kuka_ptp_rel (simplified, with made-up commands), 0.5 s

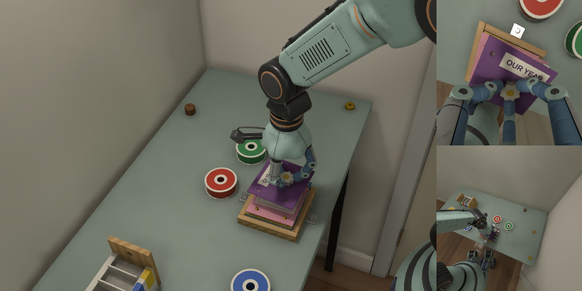R joints 40 0 130 11 41 72, 240 -212 89, 0 0 -100, -49 -87 0, 24, tips 0 -18 146, 17 10 145, -19 11 146. Torso joints 168. Base. Camera 283 425 816, 9 -70 -70, -100 -5 -8

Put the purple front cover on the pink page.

PTP_REL {A1 -1.99, A2 1.62, A3 1.37, A4 -0.13, A5 -3.28, A6 -4.33}
GRIP(9.6)
